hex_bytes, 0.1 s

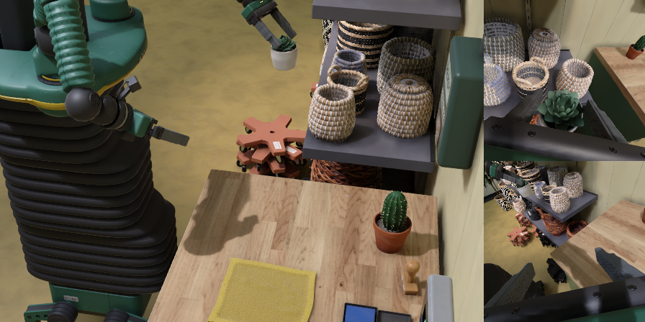R -178 888 1388, 56 61 56, 72 -3 -69, 110. L 130 935 1984, 64 62 -46, -58 -1 -81, 77. Base. Camera 1154, 0 57 82, 100 0 0

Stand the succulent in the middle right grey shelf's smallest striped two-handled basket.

80080080080080080000080080080080080080053B7FB88B7FD
